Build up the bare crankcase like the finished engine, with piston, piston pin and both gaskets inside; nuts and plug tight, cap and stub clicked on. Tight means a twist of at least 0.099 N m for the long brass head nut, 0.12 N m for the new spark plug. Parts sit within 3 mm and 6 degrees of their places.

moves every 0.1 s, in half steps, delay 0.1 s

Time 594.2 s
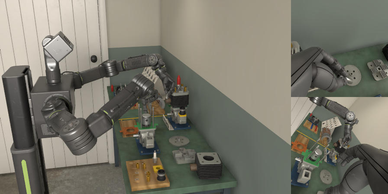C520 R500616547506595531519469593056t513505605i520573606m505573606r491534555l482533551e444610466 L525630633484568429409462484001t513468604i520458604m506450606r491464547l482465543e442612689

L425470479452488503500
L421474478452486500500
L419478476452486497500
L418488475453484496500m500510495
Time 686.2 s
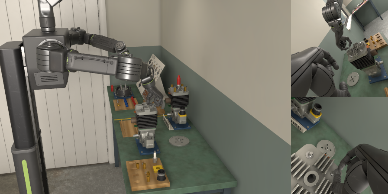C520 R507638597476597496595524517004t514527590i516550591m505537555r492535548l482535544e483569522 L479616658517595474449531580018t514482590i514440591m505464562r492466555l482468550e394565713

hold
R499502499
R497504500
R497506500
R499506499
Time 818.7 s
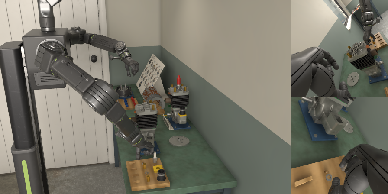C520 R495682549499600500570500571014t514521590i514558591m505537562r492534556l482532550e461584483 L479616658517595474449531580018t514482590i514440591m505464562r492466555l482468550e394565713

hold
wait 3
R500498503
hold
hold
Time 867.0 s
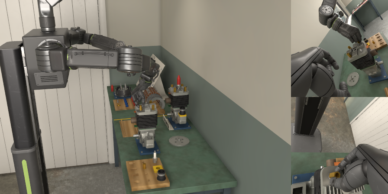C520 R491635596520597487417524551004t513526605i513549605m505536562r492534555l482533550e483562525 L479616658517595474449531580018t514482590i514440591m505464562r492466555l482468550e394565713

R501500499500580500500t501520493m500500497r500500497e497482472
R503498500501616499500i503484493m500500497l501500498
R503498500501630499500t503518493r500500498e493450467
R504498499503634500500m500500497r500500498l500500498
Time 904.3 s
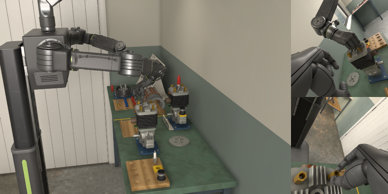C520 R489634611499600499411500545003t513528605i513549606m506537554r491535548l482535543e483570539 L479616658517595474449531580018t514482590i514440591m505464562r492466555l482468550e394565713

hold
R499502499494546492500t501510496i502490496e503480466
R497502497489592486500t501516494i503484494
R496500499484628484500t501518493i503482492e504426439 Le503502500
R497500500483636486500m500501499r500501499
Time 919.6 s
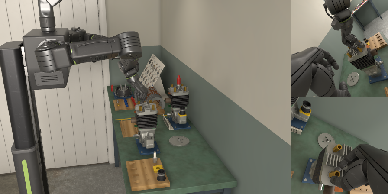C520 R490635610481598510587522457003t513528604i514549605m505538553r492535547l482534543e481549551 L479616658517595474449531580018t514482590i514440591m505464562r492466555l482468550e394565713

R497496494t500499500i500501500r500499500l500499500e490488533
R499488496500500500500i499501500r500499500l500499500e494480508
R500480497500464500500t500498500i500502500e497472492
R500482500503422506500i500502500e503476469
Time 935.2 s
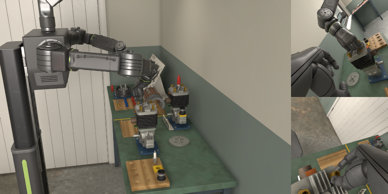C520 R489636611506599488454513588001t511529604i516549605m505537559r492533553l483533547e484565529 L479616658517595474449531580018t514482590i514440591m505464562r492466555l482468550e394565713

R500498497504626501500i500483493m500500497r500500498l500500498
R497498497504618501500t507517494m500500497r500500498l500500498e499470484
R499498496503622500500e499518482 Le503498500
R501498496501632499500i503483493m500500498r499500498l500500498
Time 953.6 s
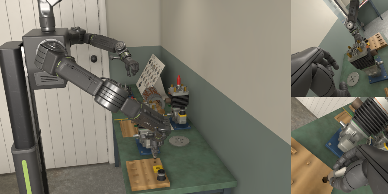C520 R508675553500600500483500599016t513525604i520553605m505553605r492534549l482533544e469586494 L479616658517595474449531580018t514482590i514440591m505464562r492466555l482468550e394565713

Rt500510497i499495498m500495498
Rt500512497i499494498m500494498l500501499
Rt500511497i499495498m500495498r499501499
Rt500509498i499496499
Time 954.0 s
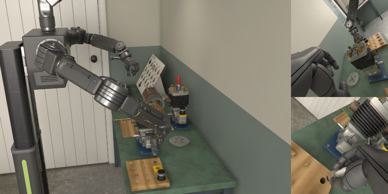C520 R508673553500600500483500599016t513525604i520552605m505553605r492535547l482535543e469585494 L479616658517595474449531580018t514482590i514440591m505464562r492466555l482468550e394565713

R497478500500498500500r500501500
R497440500r500501500
R497402508500490500500e507440479
R493380524500476500500
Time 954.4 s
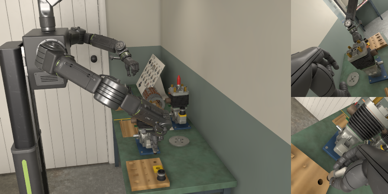C520 R508665554500600500481500598016t513524604i520553605m505553605r492536547l482535543e469580491 L479616658517595474449531580018t514482590i514440591m505464562r492466555l482468550e394565713

R489376545500462500500t500511497i499495498
R486382565499454501500t500512496i499494498m500494498
R483392585500454503500t501513496e538456552
R480402596500454503500e543462565
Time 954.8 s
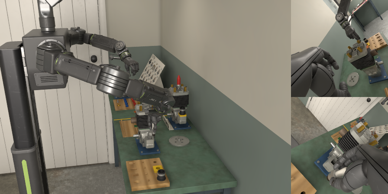C520 R506645563500600499458500591016t513525604i520553605m506553605r491536547l482535543e473570494 L479616658517595474449531580018t514482590i514440591m505464562r492466555l482468550e394565713

R479408606501454501500m499493497e543462576
R478414608500454500500e541466586
R478416610500454500500
R476420612500454500500
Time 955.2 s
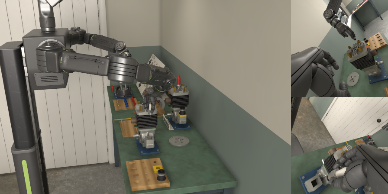C520 R502630582500600499435500576015t513525604i520553605m505553605r491536547l482535543e480564508 L479616658517595474449531580018t514482590i514440591m505464562r492466555l482468550e394565713

R475438613500454500500
R476464615500456500500e523492630
R480504593500464500500
R487542558500476500500
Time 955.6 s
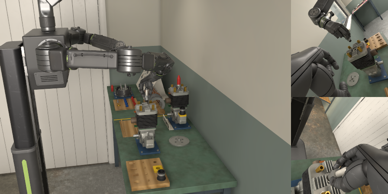C520 R498623602499600498417500556015t514525604i520553605m505553605r491536547l482535543e484562529 L479616658517595474449531580018t514482590i514440591m505464562r492466555l482468550e394565713

R493554521
R497538500t499512496
hold
Rt499508498i500496499m500496499
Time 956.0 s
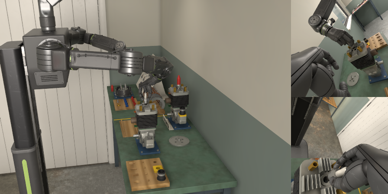C520 R498630605499600499415500552015t513525604i520553605m505553605r491536547l482535543e484567534 L479616658517595474449531580018t514482590i514440591m505464562r492466555l482468550e394565713

Rt499508498
hold
R497500497m500495498
R499504496
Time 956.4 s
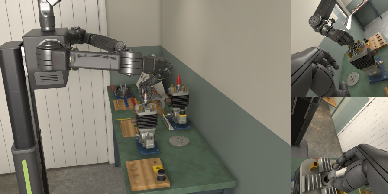C520 R498630605500600499415500552016t512525604i520552605m505554606r491536547l482535543e484567534 L479616658517595474449531580018t514482590i514440591m505464562r492466555l482468550e394565713

R499508496503500500500
R499508496
R497510497
R497510497500500500500
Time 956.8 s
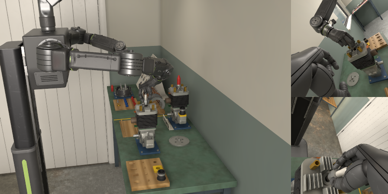C520 R498632604499600500415500552016t512525604i520552605m505553605r491536547l482535543e483568534 L479616658517595474449531580018t514482590i514440591m505464562r492466555l482468550e394565713

R497512497
R497510497
R497508497
hold
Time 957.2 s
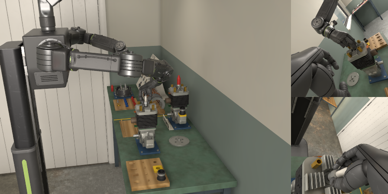C520 R498634604499600499415500552015t513524604i520552605m505553605r491536547l482535543e483569534 L479616658517595474449531580018t514482590i514440591m505464562r492466555l482468550e394565713

R499502499t500511497m500495498
Rt500512497i499496499m500494498
Rt501513496m500493497
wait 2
R497500500494544494500t501516495i499494498m500492497e503484472
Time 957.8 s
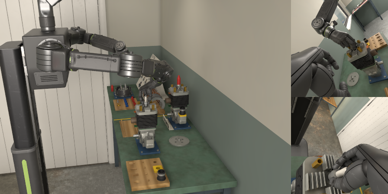C520 R498634604499600499415500552015t513525604i520551605m505553605r491536547l482535543e483569534 L479616658517595474449531580018t514482590i514440591m505464562r492466555l482468550e394565713

R497500503489588489500t501517495i499493498
R497500503483622486500t500517494e501432439
R497500503482632487500
R500500503480634492500
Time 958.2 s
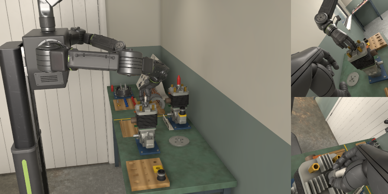C520 R498634605504600491450510586014t514525604i520551605m505552605r491536547l482535543e484559526 L479616658517595474449531580018t514482590i514440591m505464562r492466555l482468550e394565713

R500500503482632496500e487366561
R503500500486624500500e478368582
R503498497493616501500e476400578
R501500496497614503500e487458538
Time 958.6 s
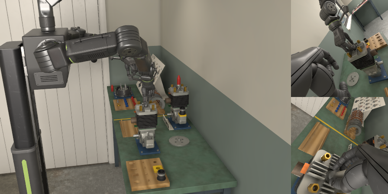C520 R498634605495598480524520595014t513524604i520550605m505552604r491536547l482535543e480538536 L479616658517595474449531580018t514482590i514440591m505464562r492466555l482468550e394565713

R500500494500620500500t500514496i499498499m500496499e507524493
R501500493501628499500m500495499e518564473
R501500493501634499500t501516495i499497499m500493498e518572487
R501498493501636499500t501517494i499495498m500492497e514568508
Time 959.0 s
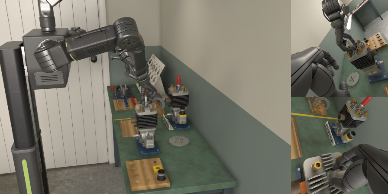C520 R498634605483598488580521556015t513525604i520551605m505553605r491536547l482535543e482543535 L479616658517595474449531580018t514482590i514440591m505464562r492466555l482468550e394565713

R500500492500636500500i498493498m500491497
R499500493499636501500t500517494e502528552
R497500492499634501500e494504568
R496500493499612501500t500509498i499497499m500496499e490488566
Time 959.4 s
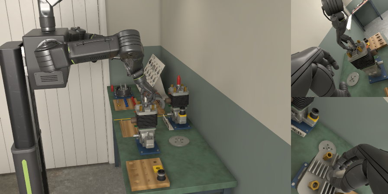C520 R499634605480598505596521481014t513525604i520551605m506553604r491536547l482535543e483549542 L479616658517595474449531580018t514482590i514440591m505464562r492466555l482468550e394565713

R496498493500572500500t500501500i501500500m499500500e492488545
R496494496500524500500t500499500i500501500m500501500
R496486496500482500500t500499500i500502500m500502500
R497482497501444504500t500498500i500502500m500502500
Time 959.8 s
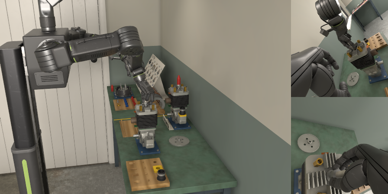C520 R499634605483598512581520445018t513523605i520552605m505555605r491536547l482535543e481547547 L479616658517595474449531580018t514482590i514440591m505464562r492466555l482468550e394565713

R500486500503408508500t500497500i500502500m500502500
R500492503503382511500t500495500i500505500m500504500r500499503l500500502e508512432
R500496503503368508500i499506500l500499502e507514431
R497498503501366504500r500498506l500498505
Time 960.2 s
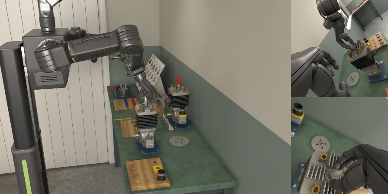C520 R498632605475597501597525495025t513520605i520557605m506558605r492535548l482535543e483547537 L479616658517595474449531580018t514482590i514440591m505464562r492466555l482468550e394565713

R497498503501364501500i500502500m500502501l500499503
R494500503501364499500r500500503e500508460
R496500501503364500500r500500502l501500501
R494498500503366500500r500500502l501500501
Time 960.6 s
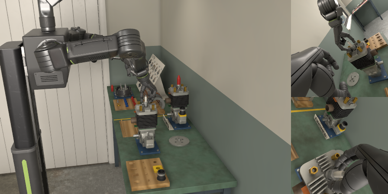C520 R498632605481596481569527567030t513518605i520560605m506560605r492534553l481533547e483548530 L479616658517595474449531580018t514482590i514440591m505464562r492466555l482468550e394565713

R494498500503366500500
R494498497506366500500l500500501
R493500496510364501500r500500501l500500501
R494502494511364503500l500500501e503568508
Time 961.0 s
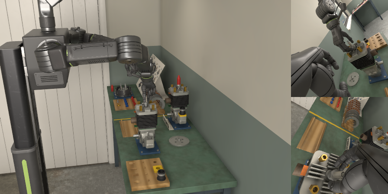C520 R498631605499597474500526597030t513518605i520560605m506560606r492534555l482533548e483557526 L479616658517595474449531580018t514482590i514440591m505464562r492466555l482468550e394565713

R494508494508364503500l500500501e501560530
R494512494506376503500t500506500i500495500m500494500l500500501e502544547
R494514497503396500500
R497508497503428500500i500495500m500494500
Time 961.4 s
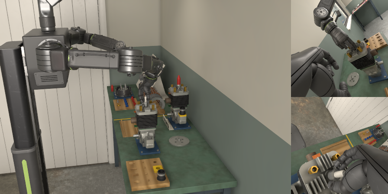C520 R498633605514598485431521570025t513520605i520558605m506558606r492534556l482533549e484566532 L479616658517595474449531580018t514482590i514440591m505464562r492466555l482468550e394565713

R497504497501460499500t499505500i500495500m500494500
R497500497t499500500i500495500m500494500
Ri500495500m500496499
Ri500495500m500500499
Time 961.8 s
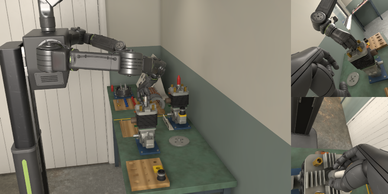C520 R498634605517598489416520551018t513522605i520552605m506552606r492534556l482533550e484567534 L479616658517595474449531580018t514482590i514440591m505464562r492466555l482468550e394565713

Rt500507499i499499500m500496499
Rt501514497i499497499m499493498r500500498l501500499
Rt501517496i498495498m499491497l501500498
R500500494r500500497
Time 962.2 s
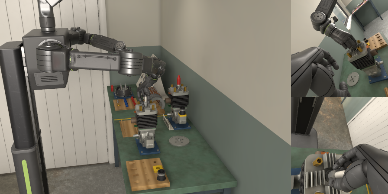C520 R498634605517598489416520551016t513523605i520551606m505552606r492534554l482533549e484567534 L479616658517595474449531580018t514482590i514440591m505464562r492466555l482468550e394565713

Rt500514496i499494498l500500498
Rr500500498l500500498
Rt500515495i499493497m500490496r500500498
Rt500513496i499494498m500491496r500500498l500500498
Rt500515495m500490496r500500498
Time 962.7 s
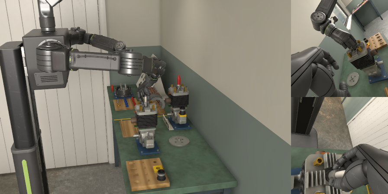C520 R498634605517598489416520551015t513524605i520551605m505552606r492534551l482533546e484567534 L479616658517595474449531580018t514482590i514440591m505464562r492466555l482468550e394565713

R500500497500508500500t501518494i499492497m499489495r500500498l500501498
R500500497499546499500t501519494r500500498
R501500499499590499500r500501498l500501498e500484460
R501500499500624500500t500518494m500489495
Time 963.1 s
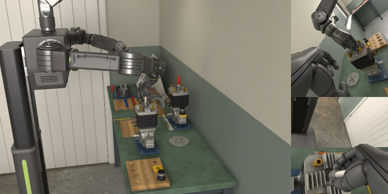C520 R498634605513598483437522574014t513524605i521550605m504552606r492534549l482534544e484567531 L479616658517595474449531580018t514482590i514440591m505464562r492466555l482468550e394565713

R504500499500636500500e500452455
R504500499503638500500
R504500496501638499500m500488495r500501499l500501500
R504500496503638500500
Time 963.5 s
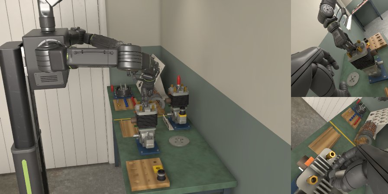C520 R498634605500598478501522598014t513525605i521550605m505553606r492535548l482535543e483557525 L479616658517595474449531580018t514482590i514440591m505464562r492466555l482468550e394565713

R503500494501638501500e497444520
R503500494501638501500
R501500493501638499500
R500500492500638497500e503504540
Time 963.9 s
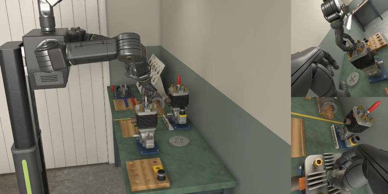C520 R498634605483598486572522566014t513525605i521550605m506553606r492535547l482535543e483550528 L479616658517595474449531580018t514482590i514440591m505464562r492466555l482468550e394565713

R500500492500640497500
R500500492499640499500e503516559
R499500490500638500500e499502569
R496500490499636501500e492480585
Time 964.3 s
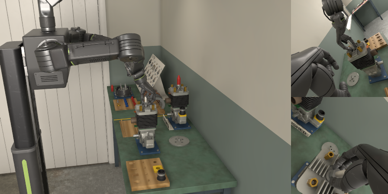C520 R499634605479598503597521491014t513524605i521550605m506552606r492535547l482535543e483552537 L479616658517595474449531580018t514482590i514440591m505464562r492466555l482468550e394564713

R494500492500630500500t500514496i498494498m499491497e485464592
R496500493499596499500t500505499i499498500m500497499e485468572
R496498496499552499500t499500500i500501500m500501500
R496490496500502500500t500499500i500501500m500502500
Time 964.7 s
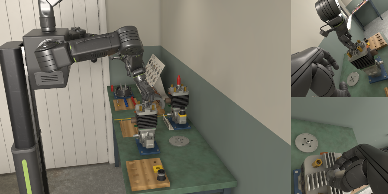C520 R499634604485598514574520436016t514523605i521551605m506553606r492535547l482535543e481547549 L479616658517595474449531580018t514482590i514440591m505464562r492466555l482468550e394565713

R497482497501464501500t500498500i500502500m500502500
R499482499503420506500t500498500i500502500m500502500
R501488501504388510500t500495500i500506500m500506500r500500501l500499501e511512432
R500496503503368508500t499496500i500507500r500499504e514536415
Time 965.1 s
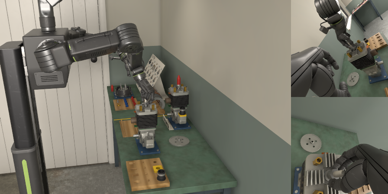C520 R498632604478597508591524467022t514521605i521555605m506556606r492535548l482535543e482545543 L479616658517595474449531580018t514482590i514440591m505464562r492466555l482468550e394565713

R500500503503362506500i499505500r500499503l500499503
R499500501501360501500t499500499m500501499r500499506l501498505
R497498503500358500500e500506455
R494498503501358499500l500500502
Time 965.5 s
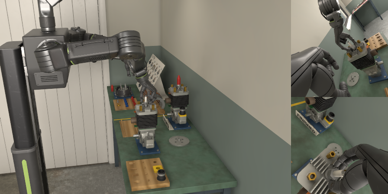C520 R498632604477596487585527545029t513519604i520560605m506560605r492534553l482533548e483549531 L479616658517595474449531580018t514482590i514440591m505464562r492466555l482468550e394565713

R494498503503360500500r500500502l500500501
R494498500503360500500l500500502
R494498500504360501500l500500501
R494498497508360500500l500500501
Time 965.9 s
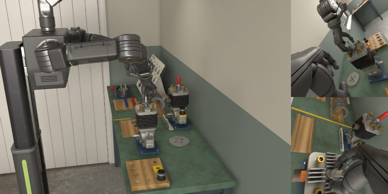C520 R498632604493596474523527594029t513519604i520560605m506560605r492534555l482533550e483554526 L479616658517595474449531580018t514482590i514440591m505464562r492466555l482468550e394565713

R494500497513360501500e503566500
R494506494511358503500
R494510494507362501500t500501500i500497500m500498500
R494512494504380501500t500504500i500495500m500495500
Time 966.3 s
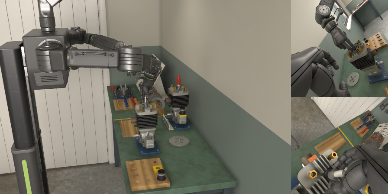C520 R498633604511598482445521581028t513519604i520559605m506560605r492534555l482533550e484565528 L479616658517595474449531580018t514482590i514440591m505464562r492466555l482468550e394565713

R494510497503408500500i500495500e502524549
R497506497500446500500i500495500m500495500
R499502496499474499500t500503500i500495500m500495500
Rt500498500i500495500m500495500
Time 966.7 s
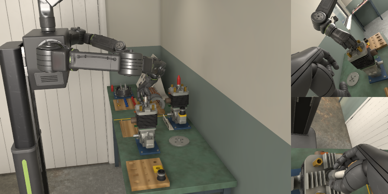C520 R498634604517598489417520552019t513522604i520553605m506554605r492534555l482533550e484567534 L479616658517595474449531580018t514482590i514440591m505464562r492466555l482468550e394565713

Ri500495500m500498500
Rt500503499i500499499
R500500497500508500500t500511498i499496498m499496498r500500498l500500499
R501500499500544500500t501517496i498493497m499492497l501500498
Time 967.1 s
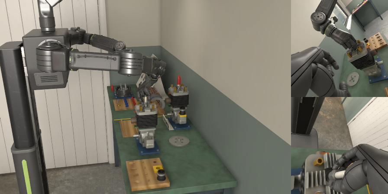C520 R498634604517598488417520551017t513522604i520551605m505553605r492534555l482533550e484567534 L479616658517595474449531580018t514482590i514440591m505464562r492466555l482468550e394565713

R501500499501586499500t501515497r500500497
R503500500500616497500t501511497i499494498m500493497l501500498e498474448
R503500500501628499500t500512497i499493498m500492497r500500498l500500498
R504500499500630500500t501514496i499492497m500491496r500500498e499446470
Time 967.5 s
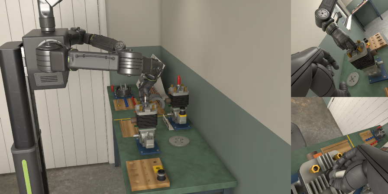C520 R498634605509598480459522588015t513524604i520551605m505553605r492534552l483533547e484564527 L479616658517595474449531580018t514482590i514440591m505464562r492466555l482468550e394565713

R504500499501630501500t501515495r500500498l500500498
R504500496503630500500i498492497r500500498
R503500494501630499500r500500498l500501498
R503500494501630499500e499460521
